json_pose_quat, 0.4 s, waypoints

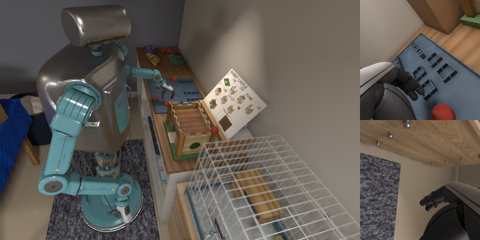R 156 -361 732, -53 -18 -83, 74 -57 -35, 96, tips 15 -12 123, 21 106 124, 4 106 125. L 331 566 879, -1 -1 -100, -96 -27 1, 55, tips 15 -12 124, 21 -82 126, 4 -82 125. Base. Camera 320 -733 1774, 9 75 -65, 99 1 15
{"right": {"position": [0.156, -0.361, 0.732], "rotation": [0.051, -0.838, -0.459, 0.289], "gripper": 0.096, "thumb": [0.015, -0.012, 0.123], "index": [0.021, 0.106, 0.124], "middle": [0.004, 0.106, 0.125]}, "left": {"position": [0.331, 0.566, 0.879], "rotation": [0.004, 0.797, -0.604, -0.001], "gripper": 0.055, "thumb": [0.015, -0.012, 0.124], "index": [0.021, -0.082, 0.126], "middle": [0.004, -0.082, 0.125]}, "base": [0.000, 0.000, 0.000]}

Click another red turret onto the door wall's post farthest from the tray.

{"left": {"position": [0.334, 0.564, 0.821], "rotation": [0.000, 0.797, -0.604, -0.002], "thumb": [0.015, -0.011, 0.124]}}
